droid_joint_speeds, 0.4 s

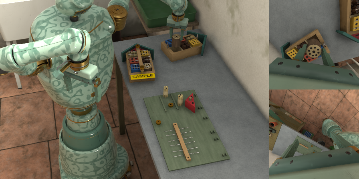R joints 148 41 -113 86 -103 135 -113, 440 -261 456, -1 0 -100, -96 -26 1, 110. L joints 80 127 -90 115 120 -89 -53, 166 599 141, 0 0 -100, -92 -39 0, 50. Torso joints 348. Base. Camera 1196 -760 1262, -53 52 -67, 71 70 -2

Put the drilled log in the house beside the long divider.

[0.00, 0.00, 0.00, 0.00, 0.00, 0.00, 0.00, 0.00, 0.01, -0.02, -0.07, 0.00, -0.06, 0.07, -0.01, 0.60, 0.000, 0.000, 0.000, 0.000]
